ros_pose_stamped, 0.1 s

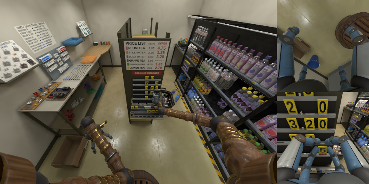R 898 -221 193, 97 0 -24, -17 -71 -69, 34, tips 0 -25 174, 21 0 173, 5 28 176, -28 -6 176. L 445 354 98, 0 0 -100, 0 -100 0, 195, tips 0 110 179, 110 0 179, 0 -110 179, -110 0 179. Base. Head 0 43. Camera 120 -2 974, 73 0 -68, 0 -100 0
right_pose: {position: {x: 0.8980, y: -0.2212, z: 0.1928}, orientation: {x: -0.727, y: 0.301, z: -0.570, w: 0.237}}
right_gripper: {position: 0.0336}
right_thumb: {thumb_x: 0.0000, thumb_y: -0.0249, thumb_z: 0.1744}
right_index: {index_x: 0.0211, index_y: 0.0000, index_z: 0.1730}
right_middle: {middle_x: 0.0051, middle_y: 0.0283, middle_z: 0.1764}
right_ring: {ring_x: -0.0277, ring_y: -0.0057, ring_z: 0.1763}
left_pose: {position: {x: 0.4451, y: 0.3544, z: 0.0983}, orientation: {x: -1.000, y: 0.000, z: 0.001, w: 0.001}}
left_gripper: {position: 0.1954}
left_thumb: {thumb_x: 0.0000, thumb_y: 0.1097, thumb_z: 0.1788}
left_index: {index_x: 0.1098, index_y: 0.0000, index_z: 0.1788}
left_middle: {middle_x: 0.0000, middle_y: -0.1098, middle_z: 0.1788}
left_ring: {ring_x: -0.1098, ring_y: 0.0000, ring_z: 0.1788}
base: {forward: 0.0000, left: 0.0000, turn_left: 0.000}
head: {pan: -0.001, tilt: 0.749}

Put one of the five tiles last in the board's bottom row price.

right_pose: {position: {x: 0.8997, y: -0.2206, z: 0.1904}, orientation: {x: -0.725, y: 0.301, z: -0.572, w: 0.237}}
right_gripper: {position: 0.0189}
right_thumb: {thumb_x: 0.0000, thumb_y: -0.0255, thumb_z: 0.1749}
right_index: {index_x: 0.0213, index_y: 0.0000, index_z: 0.1734}
right_middle: {middle_x: -0.0001, middle_y: 0.0202, middle_z: 0.1727}
right_ring: {ring_x: -0.0193, ring_y: 0.0000, ring_z: 0.1722}
left_pose: {position: {x: 0.4447, y: 0.3543, z: 0.0985}, orientation: {x: -1.000, y: 0.000, z: 0.000, w: 0.001}}
base: {forward: -0.0001, left: -0.0001, turn_left: 0.000}
head: {pan: -0.002, tilt: 0.750}
